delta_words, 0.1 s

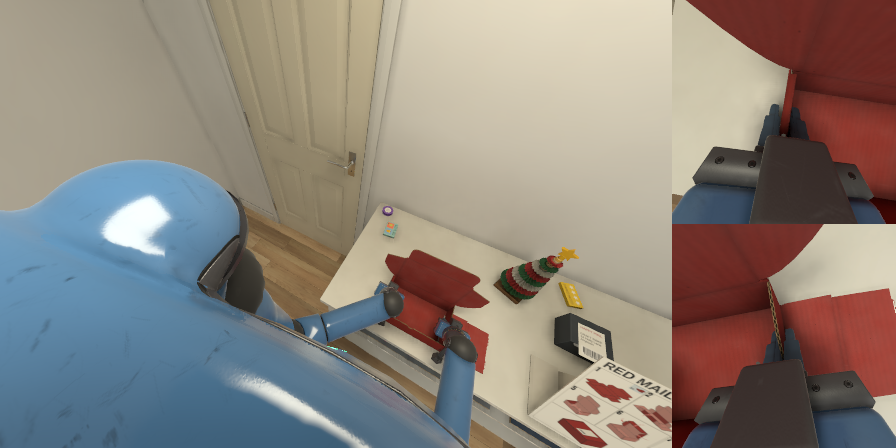R 410 890 201, 28 82 49, 86 1 -50, 7. L 208 873 325, 18 84 51, 86 11 -50, 16. Base. Camera 912, 0 80 60, 100 0 0

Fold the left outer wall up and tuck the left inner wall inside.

R right 1 down 9 tipaway 0 close 3 L down 2 away 2 tipaway 1 tipleft 1 close 10 B500500500
